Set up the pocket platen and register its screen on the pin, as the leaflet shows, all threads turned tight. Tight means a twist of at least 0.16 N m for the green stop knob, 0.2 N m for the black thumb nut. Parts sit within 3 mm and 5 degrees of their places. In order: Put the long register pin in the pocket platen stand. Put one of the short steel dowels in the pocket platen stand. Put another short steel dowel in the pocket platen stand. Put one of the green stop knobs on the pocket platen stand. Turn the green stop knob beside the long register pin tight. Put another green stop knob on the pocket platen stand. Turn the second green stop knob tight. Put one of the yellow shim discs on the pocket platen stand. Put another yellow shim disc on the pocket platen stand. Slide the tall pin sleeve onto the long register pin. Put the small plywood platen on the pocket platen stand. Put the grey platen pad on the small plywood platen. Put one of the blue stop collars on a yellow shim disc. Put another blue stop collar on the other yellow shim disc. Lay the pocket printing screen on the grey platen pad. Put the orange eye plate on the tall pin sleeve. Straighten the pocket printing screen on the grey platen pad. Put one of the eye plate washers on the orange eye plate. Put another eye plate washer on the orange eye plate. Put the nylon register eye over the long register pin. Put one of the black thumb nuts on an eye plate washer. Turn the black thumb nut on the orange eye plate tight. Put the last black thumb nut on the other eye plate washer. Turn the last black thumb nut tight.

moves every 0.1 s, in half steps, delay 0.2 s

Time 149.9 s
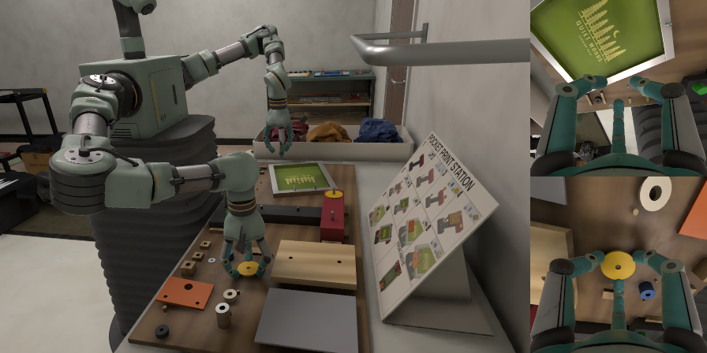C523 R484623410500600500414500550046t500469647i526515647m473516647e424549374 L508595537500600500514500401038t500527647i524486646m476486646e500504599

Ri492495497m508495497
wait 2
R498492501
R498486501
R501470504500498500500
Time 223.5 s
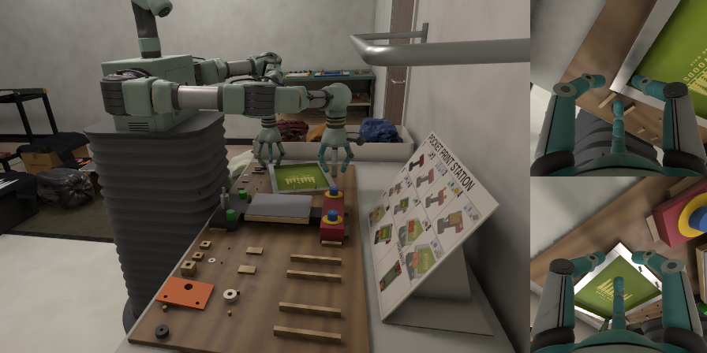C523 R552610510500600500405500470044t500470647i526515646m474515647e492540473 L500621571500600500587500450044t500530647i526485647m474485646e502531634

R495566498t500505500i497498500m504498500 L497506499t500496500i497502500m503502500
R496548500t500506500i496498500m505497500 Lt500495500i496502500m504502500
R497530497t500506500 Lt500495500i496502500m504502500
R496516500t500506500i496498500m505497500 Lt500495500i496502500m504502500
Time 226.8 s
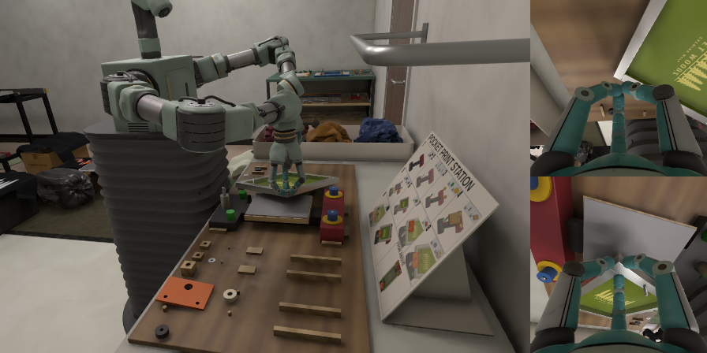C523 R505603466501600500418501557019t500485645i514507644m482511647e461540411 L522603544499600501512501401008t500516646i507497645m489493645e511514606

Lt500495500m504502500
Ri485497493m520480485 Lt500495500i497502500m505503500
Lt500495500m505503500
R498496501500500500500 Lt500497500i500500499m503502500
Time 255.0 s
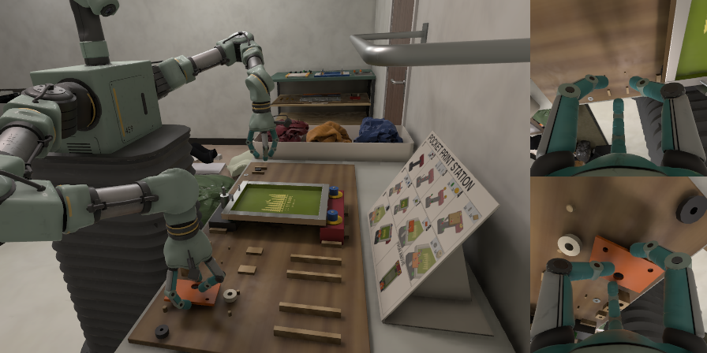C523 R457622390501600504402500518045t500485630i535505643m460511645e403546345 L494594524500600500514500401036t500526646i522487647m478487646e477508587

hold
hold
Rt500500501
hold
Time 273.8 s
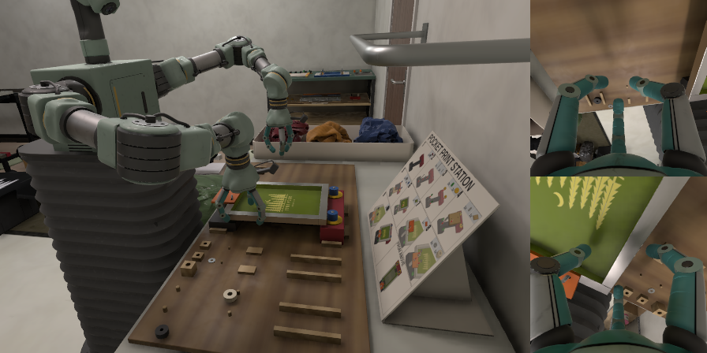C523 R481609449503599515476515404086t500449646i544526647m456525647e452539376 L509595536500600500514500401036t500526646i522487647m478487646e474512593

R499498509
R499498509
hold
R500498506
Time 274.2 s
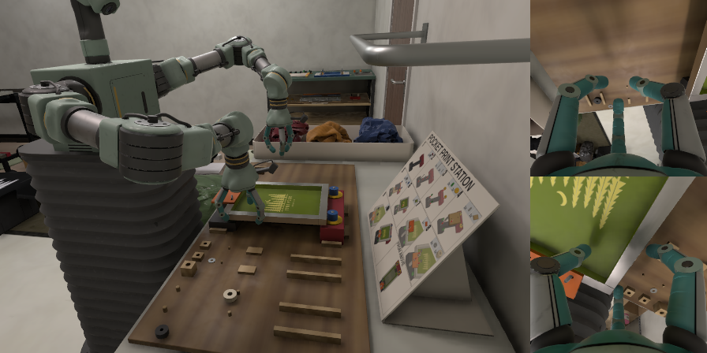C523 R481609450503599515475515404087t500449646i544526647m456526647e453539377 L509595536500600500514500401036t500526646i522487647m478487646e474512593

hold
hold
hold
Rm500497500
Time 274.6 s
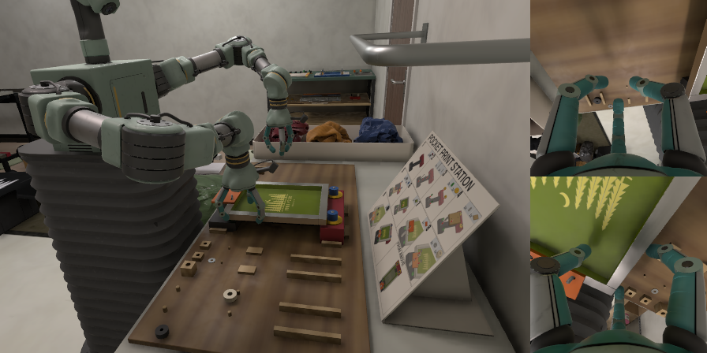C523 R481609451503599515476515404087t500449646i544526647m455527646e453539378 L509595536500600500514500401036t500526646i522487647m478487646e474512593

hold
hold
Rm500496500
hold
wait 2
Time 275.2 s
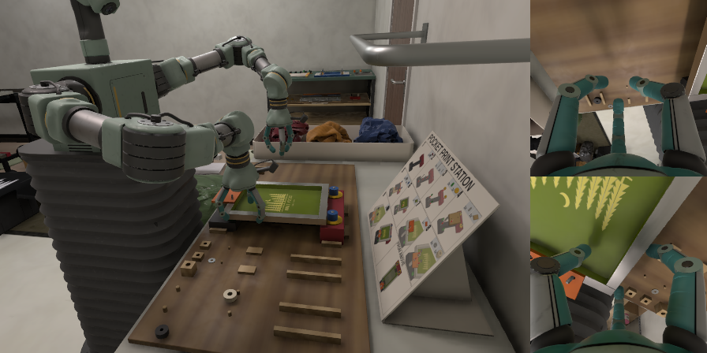C523 R481609451503599515476515404087t500449646i544526647m455526646e453539378 L509595536500600500514500401036t500526646i522487647m478487646e474512593

R495494493
R494492489
R496484489
R495476491500502500500m501499500
R491464488500508500500m501501500
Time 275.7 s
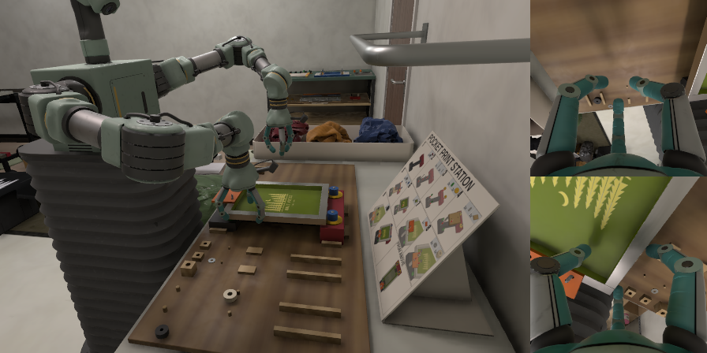C523 R481608450503599515476515404087t500449646i544526647m455524646e452539377 L509595536500600500514500401036t500526646i522487647m478487646e474512593

R484454480499520503500t500504500i496498500m505499500
R470458460496544506500t500512495i490494495m511495494
R453470436493572511500t500512494i490494494m511495493
R438496412490600514500t500511492i490494490m511494489
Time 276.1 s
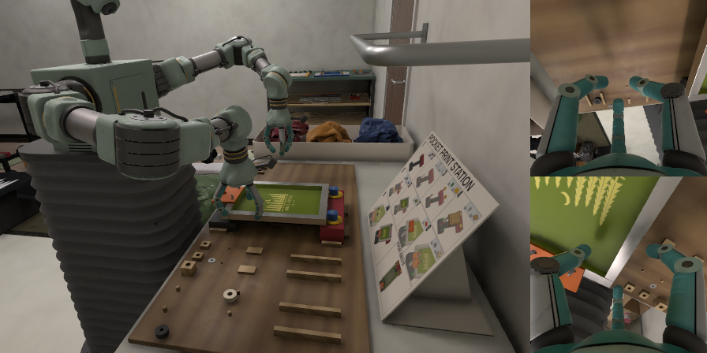C523 R480603448503599515470515406082t500451646i542525647m458524646e451535374 L509595536500600500514500401036t500526646i522487647m478487646e474512593

R428522396488620515500t500513490i489494490m511494491
R426546397486624514500i490494493m510494494
R432558408487618511500i491495496m509495497
R446558428488600509500t500503499
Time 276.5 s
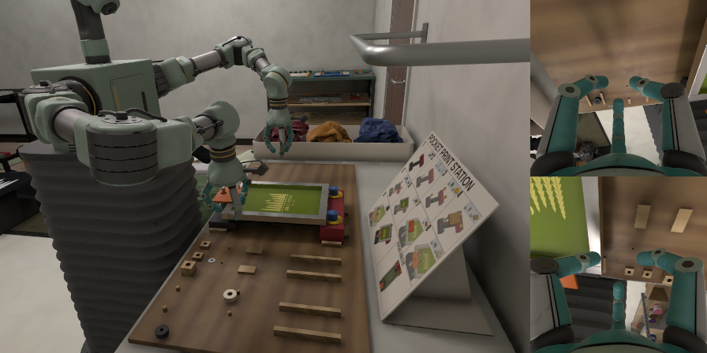C523 R471603435502600508427507433047t500469635i528516635m473515634e441538364 L509595536500600500514500401036t500526646i522487647m478487646e474512593

R459554447489580506500t500502500i495497499
R474540465492554503500t500504500
R484528478494534502500t500495501i498499499m502499499
Rt500503497i493496496m508496496
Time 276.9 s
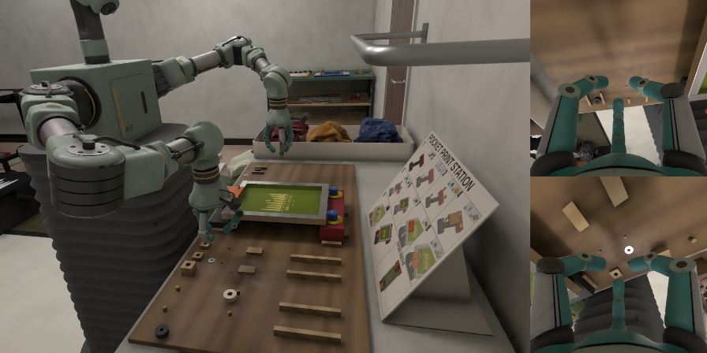C523 R463612423500600502402501479033t500473633i520512632m480512633e433545359 L509595536500600500514500401036t500526646i522487647m478487646e474512593

R494506496498508501500t500502499i499499499m501499499
Rt500507498i496498498m504498498
Rt500503501i503502502m496502502
hold
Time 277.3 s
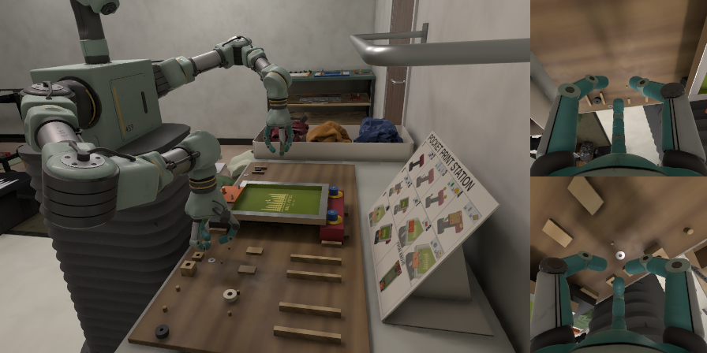C523 R461615421500600500401500489025t500476631i516509630m484509630e432546359 L509595536500600500514500401036t500526646i522487647m478487646e474512593

hold
Ri502501501
hold
hold
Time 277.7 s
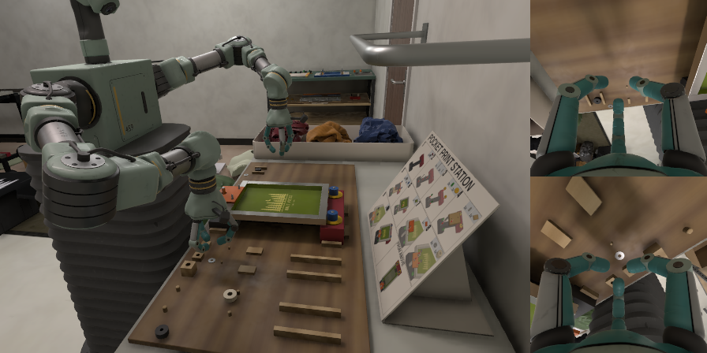C523 R461615421500600500401500490028t500478632i519511632m481511632e432546359 L509595536500600500514500401036t500526646i522487647m478487646e474512593

hold
hold
R499498503
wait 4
R498506501
R498516501
R500536500501500497500
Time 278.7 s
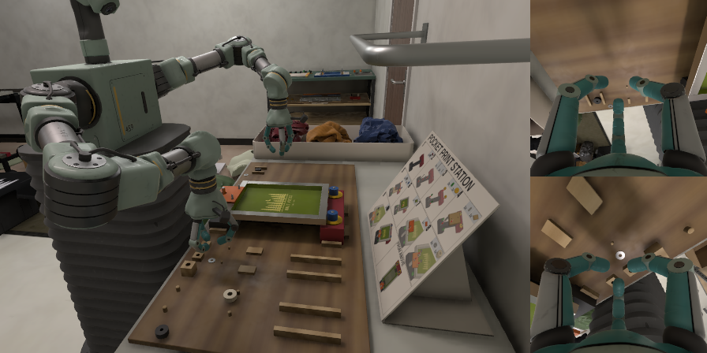C523 R461615422500600500401500490028t500478632i519511632m481511632e432546359 L509595536500600500514500401036t500526646i522487647m478487646e474512593

R500552500
R500558500
R498554501
R498538501
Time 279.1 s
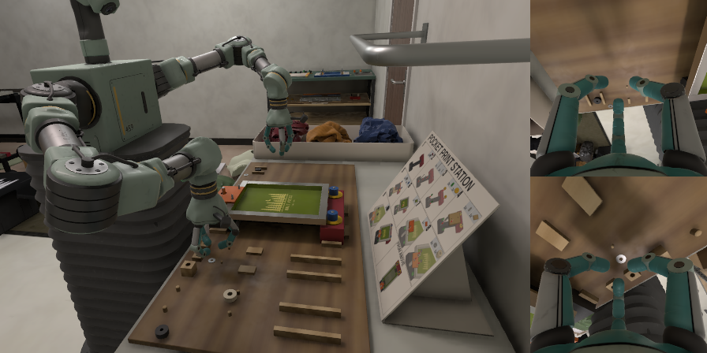C523 R462621422500600500401500490028t500478632i519511632m481511632e431551359 L509595536500600500514500401036t500526646i522487647m478487646e474512593

R497524499
R497512499
hold
hold
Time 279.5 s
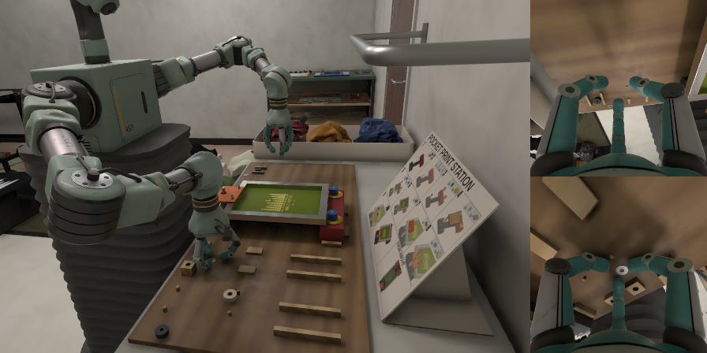C523 R462627422500600500401501490028t500478632i519511632m481511632e431554360 L509595536500600500514500401036t500526646i522487647m478487646e474512593

Rt500504500i497498500m503498500
Rt500505500m504498500
Ri496498500
Rt500504500i496498500m504498500
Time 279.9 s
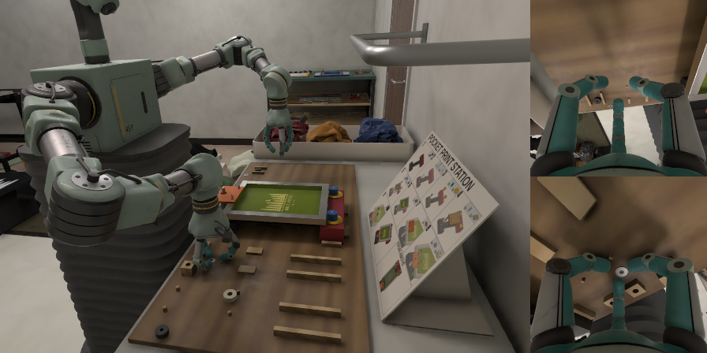C523 R462627422501600500401501490024t500481632i518510632m482510632e431554360 L509595536500600500514500401036t500526646i522487647m478487646e474512593

Ri496498501m504498501
Rt500503501i496498501
Rt500503500i496498500m504498500
Rt500504500i496497500m504497500
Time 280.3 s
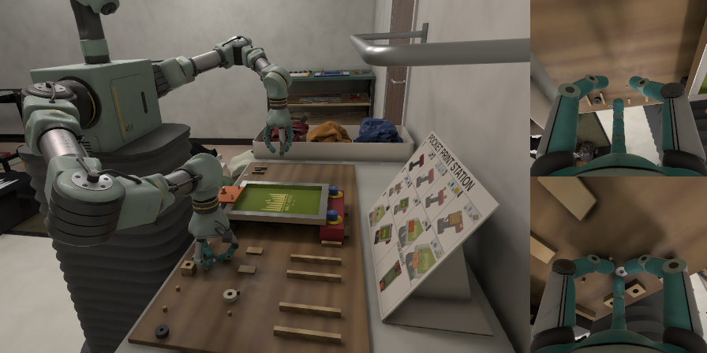C523 R462627422501600500401501490016t500485632i514508633m486508633e431554360 L509595536500600500514500401036t500526646i522487647m478487646e474512593

Rt500504500i499500500m501500500
Rt500504500
Rt500504500i500500499
Rt500500499i498499499m502499499
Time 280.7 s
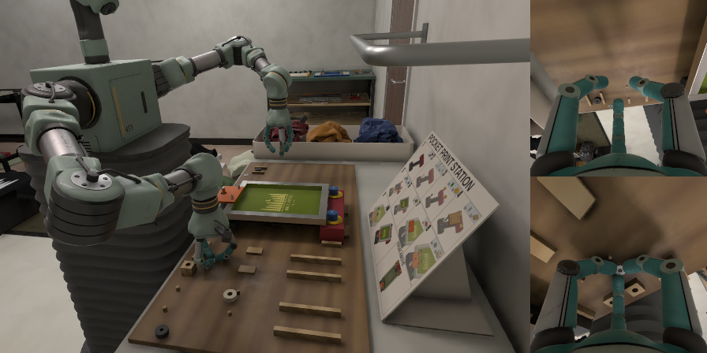C523 R462627422501600500401501490012t500489633i513508633m486508633e431554360 L509595536500600500514500401036t500526646i522487647m478487646e474512593

Rt500502498i495496497m505496497
Ri494496497m506496497
hold
Rt500503498
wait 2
R500496500
R500492500
R500480500
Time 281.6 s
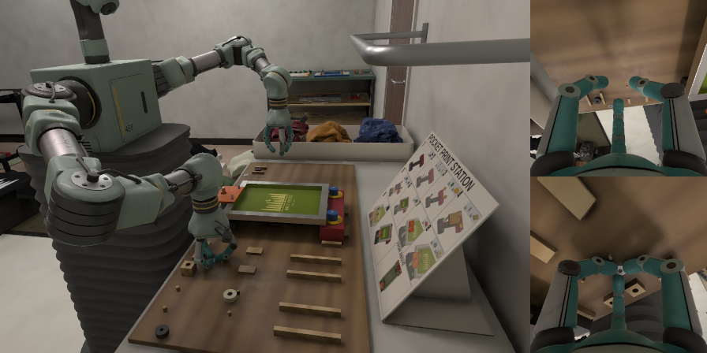C523 R462627422500600500401501490012t500489633i513508633m486508633e431554360 L509595536500600500514500401036t500526646i522487647m478487646e474512593

R498468501
R500458500
R504456499
R518462496
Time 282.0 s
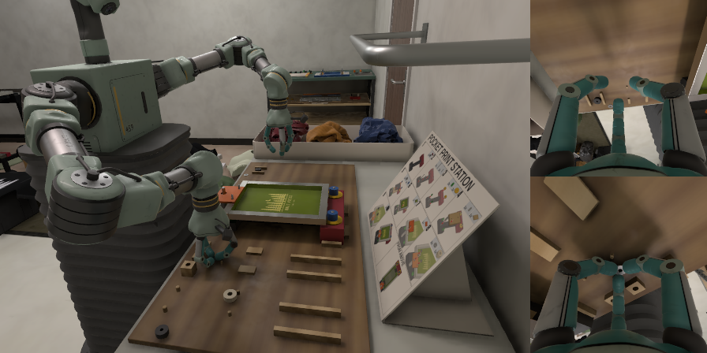C523 R462625422501600500401501490011t500489633i513507633m487508633e431552360 L509595536500600500514500401036t500526646i522487647m478487646e474512593

R531474493
R543486491
R547498489
R537512491
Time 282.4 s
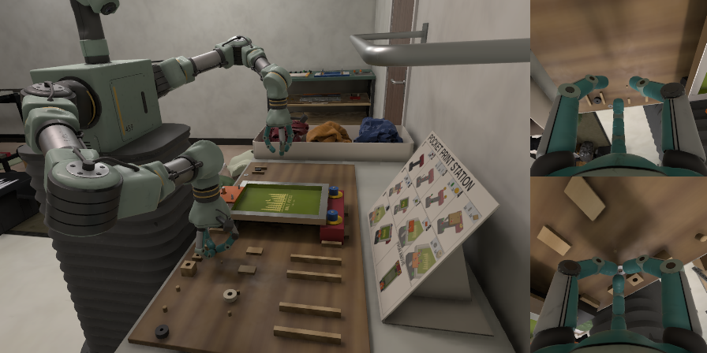C523 R465620421501600500401501490011t500489633i513507633m487508633e433549360 L509595536500600500514500401036t500526646i522487647m478487646e474512593

R525524493
R513534495
R506538498
R502532499
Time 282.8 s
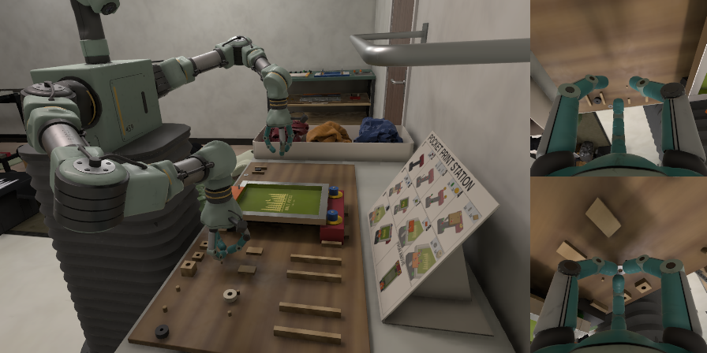C523 R471622420500600500401500490011t500489633i513507633m487508633e434550361 L509595536500600500514500401036t500526646i522487647m478487646e474512593

R498522501t500502498i496498497m504498497
R498512501t500501499i498499499m502499499
Rt500499500i501500500m499500500
Rt500498500i502501500m498501500
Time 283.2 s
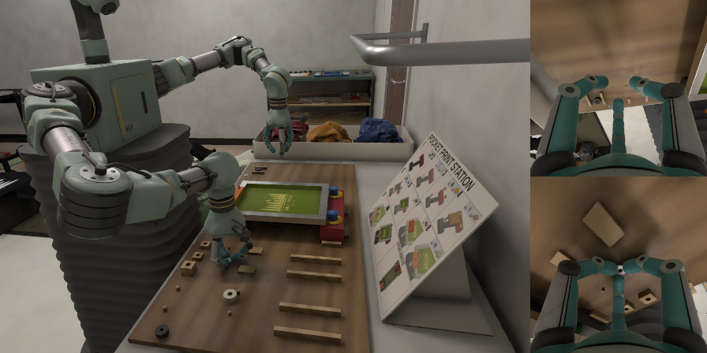C523 R471627420500600500401500490011t500489632i513507633m487507633e434553362 L509595536500600500514500401036t500526646i522487647m478487646e474512593

Rt500496500i503502500m497502500
Rt500491500i506504500m494504500
hold
hold
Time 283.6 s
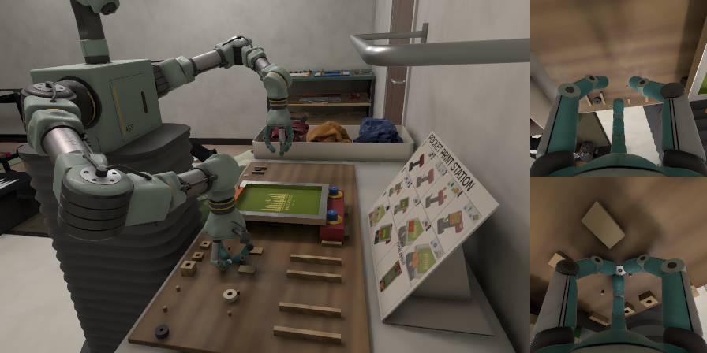C523 R471627420501600500401501490017t500486632i515508633m485509633e434553362 L509595536500600500514500401036t500526646i522487647m478487646e474512593

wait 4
R497500499
Rt500505500i496498499m504498499
R497502499t500506500i495497499m505497499
Ri495497500m505497500
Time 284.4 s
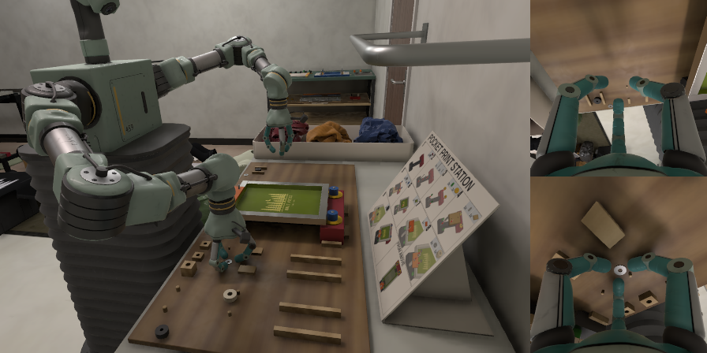C523 R471627420501600500401501490027t500480632i519511633m480511633e434553362 L509595536500600500514500401036t500526646i522487647m478487646e474512593

Rt500504500i496498500m504498500
R498500501t500503500i496498500m504498500
Rt500503500i496498500m504498500
Rt500504500i496498500m504498500
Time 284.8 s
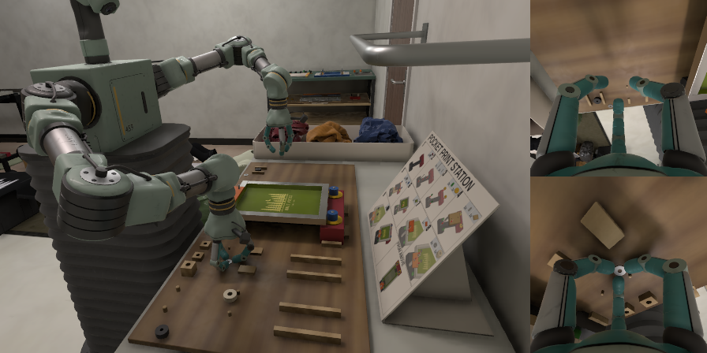C523 R471627420501600500401501490015t500486632i514508632m485508632e434553362 L509595536500600500514500401036t500526646i522487647m478487646e474512593

Rt500504500i500500501m499500500
Rt500500499i498499499m502499499
Rt500502498i495497497m505497497
Rt500502497i495496496m506497496
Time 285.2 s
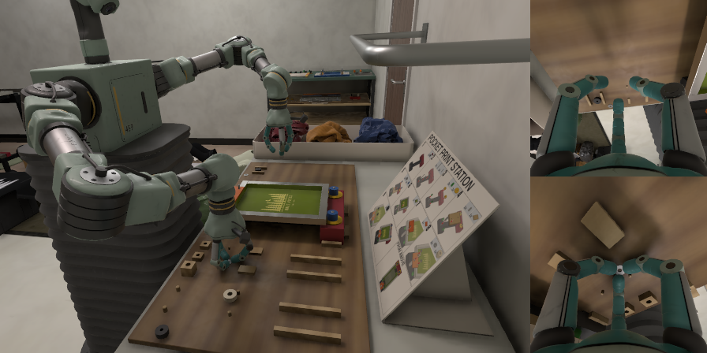C523 R471627420501600500401501490012t500489633i513508633m487508633e434553362 L509595536500600500514500401036t500526646i522487647m478487646e474512593

Ri495497497m505497497
hold
Rt500503498m505498497
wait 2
R500496500
R498490501
R498474501500502500500
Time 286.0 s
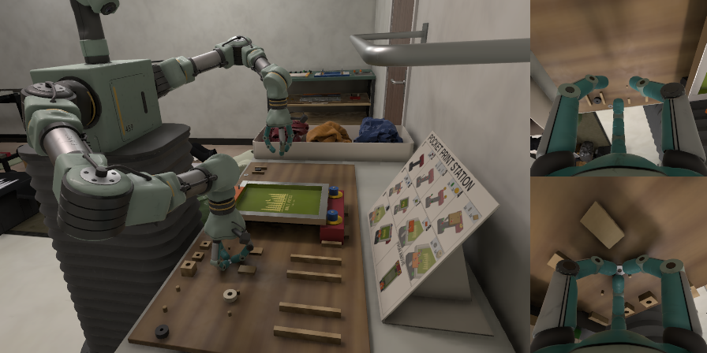C523 R471627420500600500401501490012t500488632i513507632m487507632e434553362 L509595536500600500514500401036t500526646i522487647m478487646e474512593

R498456505
R497436516500510500500
R497422533500518500500
R498414558500532500500
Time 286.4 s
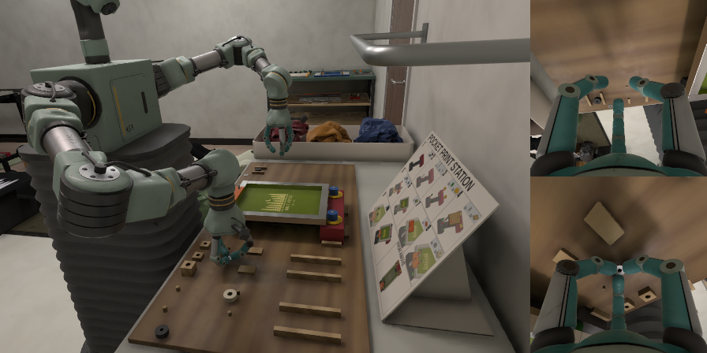C523 R471622420500600500400500491012t500488632i513507633m487507632e434550361 L509595536500600500514500401036t500526646i522487647m478487646e474512593

R499412584500544500500
R499416607500554500500
R498424622501562502500
R499434632500566500500
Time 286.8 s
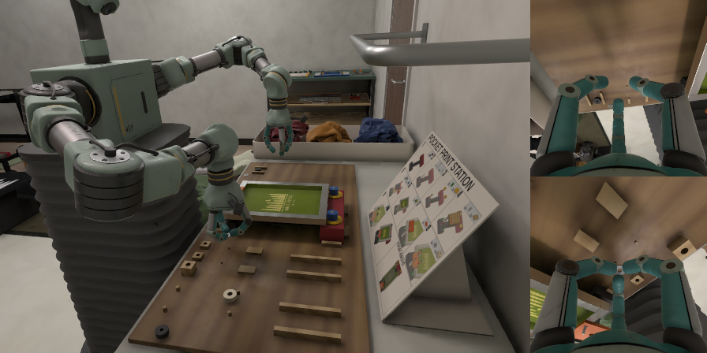C523 R471610431501600500401501511012t500488632i513507633m487507632e442546367 L509595536500600500514500401036t500526646i522487647m478487646e474512593

R498444635500568500500
R497456631500564500500
R496468623500560500500
R495480604503550501500
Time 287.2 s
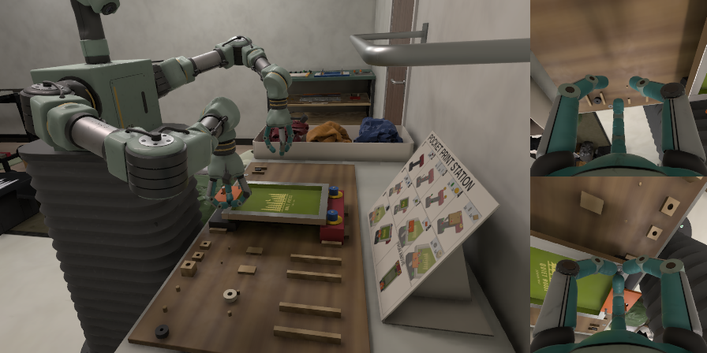C523 R472600451501600500411501545012t500488632i513507633m487507632e456546383 L509595536500600500514500401036t500526646i522487647m478487646e474512593

R496490582503538501500
R498496554502526499500
R497500533502516499500
hold
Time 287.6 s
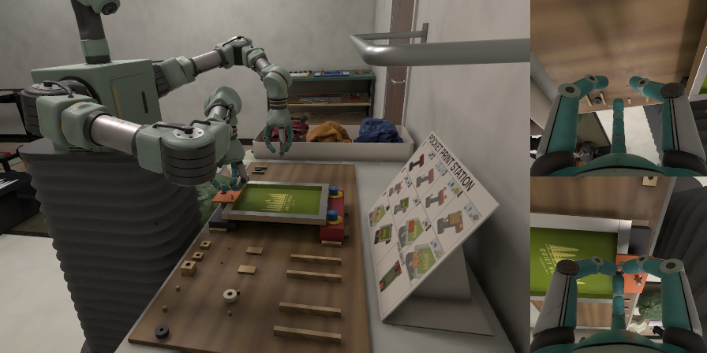C523 R471598466500600500424500564012t500488632i513507633m487507632e463549397 L509595536500600500514500401036t500526646i522487647m478487646e474512593

hold
hold
hold
hold
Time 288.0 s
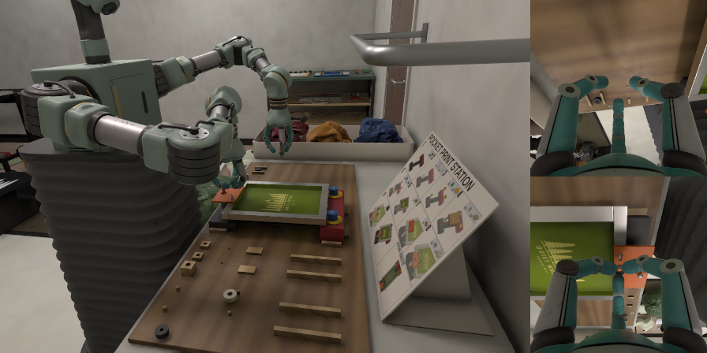C523 R471599468500600501426500567012t500488632i513507633m487507632e464549399 L509595536500600500514500401036t500526646i522487647m478487646e474512593

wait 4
R497502497
R496508495
R494518496
R494526496
R497530497
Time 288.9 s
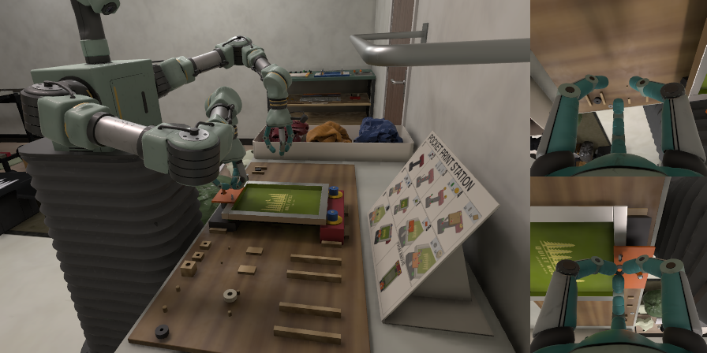C523 R471600468500600501426500567012t500488632i513507633m487507632e463550398 L509595536500600500514500401036t500526646i522487647m478487646e474512593

R497528497
R497522499
R497516499
hold
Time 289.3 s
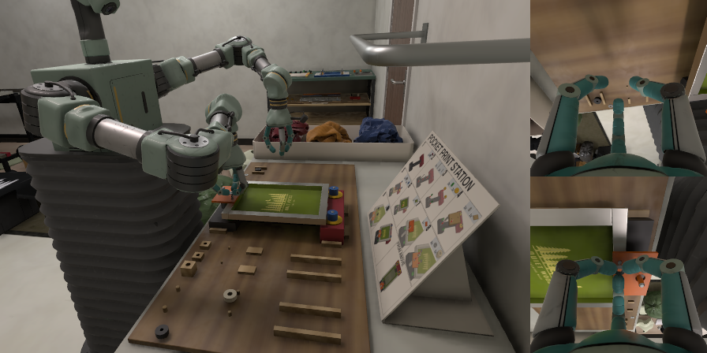C523 R471605468500600501426500567012t500488632i513507633m487507632e462553398 L509595536500600500514500401036t500526646i522487647m478487646e474512593

hold
hold
hold
hold
hold
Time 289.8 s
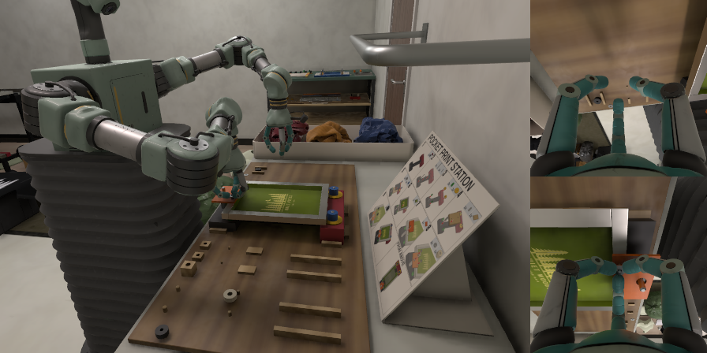C523 R471606467500600501426500567012t500488632i513507633m487507632e462554398 L509595536500600500514500401036t500526646i522487647m478487646e474512593

hold
R497498497
hold
hold
Ri494498496m506499498
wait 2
R497502499
R497506497
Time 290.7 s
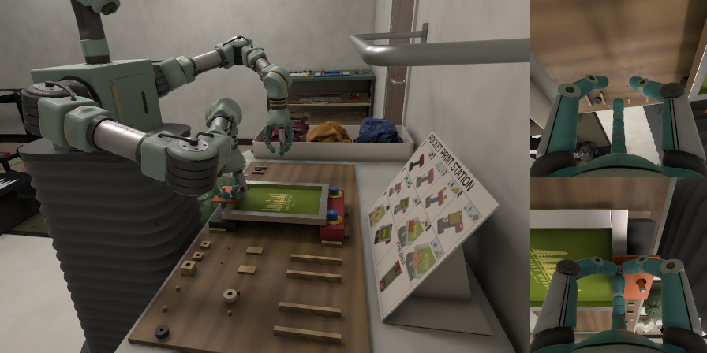C523 R471606467500600501426500567011t500488632i513507632m487508633e462554398 L509595536500600500514500401036t500526646i522487647m478487646e474512593

R499508496
R499508496t500502499i496498497m504498497
R497506499t500501500i499499499m502499499
R497504499498498501500t500499500i501500500m499500500
